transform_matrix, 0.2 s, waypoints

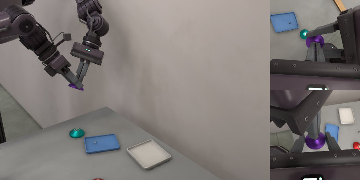R 478 -212 183, 59 17 -79, 57 -78 26, 54. L 485 -201 199, -23 -45 -86, -96 -3 27, 3. Camera 734 -952 514, -5 91 -41, 99 9 6
right matrix: 0.570 0.572 0.590 0.478 0.603 -0.779 0.172 -0.212 0.558 0.258 -0.789 0.183; gripper: 0.054
left matrix: 0.148 -0.962 -0.231 0.485 -0.894 -0.031 -0.447 -0.201 0.422 0.273 -0.864 0.199; gripper: 0.003

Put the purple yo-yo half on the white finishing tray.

right matrix: 0.569 0.572 0.591 0.478 0.604 -0.778 0.172 -0.212 0.558 0.259 -0.788 0.184; gripper: 0.045
left matrix: -0.032 -0.973 -0.227 0.486 -0.886 0.132 -0.444 -0.201 0.462 0.187 -0.867 0.199; gripper: 0.010
